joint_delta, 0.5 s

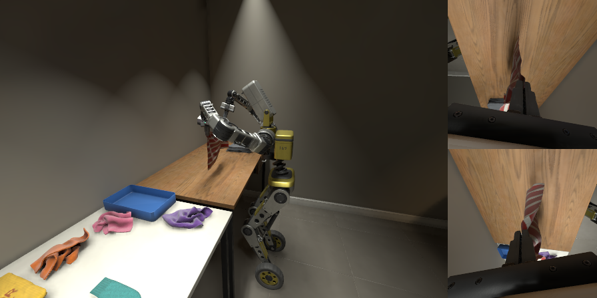R joints 127 49 -84 96 -63 98 -41, 418 -181 1218, 26 28 -93, -95 -8 -29, 2. L joints 130 54 -98 102 -55 83 -42, 417 163 1167, 18 -41 -90, 98 -3 21, 2. Torso joints 378. Base. Camera -100 1272 1430, 33 -90 -29, -94 -33 -3

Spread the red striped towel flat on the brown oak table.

R481513484533484480562500 L539453497461460560520499 B500500500
